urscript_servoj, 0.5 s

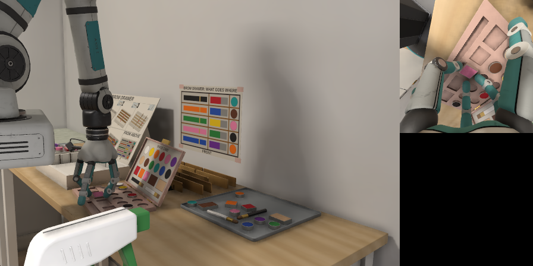R joints -39 25 143 1 11 53, 297 193 29, 0 0 -100, 97 -25 0, 36, tips 0 -26 147, 103 -33 137, 16 22 147, -15 21 146, -107 -35 135. Torso joints 681. Base. Camera 111 -809 347, 44 89 -15, 90 -44 2
servoj([-0.6777, 0.4421, 2.5004, 0.0134, 0.1993, 0.9171])
rq_move(196)
set_thumb([0.000, -0.026, 0.147])
set_index([0.103, -0.033, 0.137])
set_middle([0.016, 0.022, 0.147])
set_ring([-0.015, 0.021, 0.146])
set_little([-0.107, -0.035, 0.135])
set_torso([0.681])
set_base([0.000, 0.000, 0.0000])

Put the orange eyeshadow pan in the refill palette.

servoj([-0.6791, 0.3836, 2.5114, 0.0110, 0.2467, 0.9209])
rq_move(195)
set_index([0.112, -0.036, 0.130])
set_ring([-0.016, 0.022, 0.146])
set_little([-0.112, -0.036, 0.130])
set_base([0.000, 0.000, 0.0001])
